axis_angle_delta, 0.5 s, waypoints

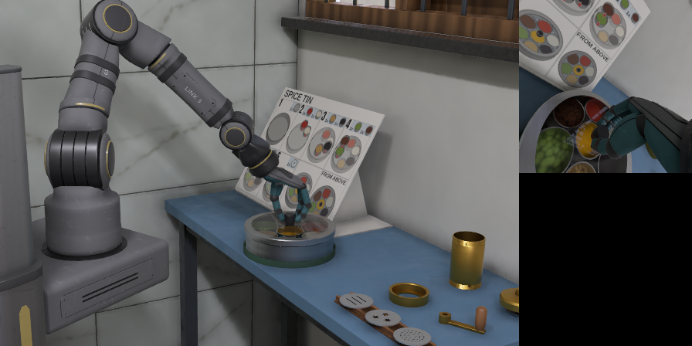R 461 -169 877, 2 -2 -100, 68 -73 3, 18, tips 12 24 104, 20 54 106, 4 55 106. Base. Camera -802 -1004 1384, 78 56 -27, 59 -81 1

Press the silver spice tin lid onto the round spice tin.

position: -0.1 0.1 3.8; rotation: 0.78 0.50 0.38 0.2; gripper: 3.9; thumb: 0.0 -1.2 0.0; index: 0.0 1.3 -0.1; middle: 0.0 1.3 -0.1
base: 0.0 0.0 0.0
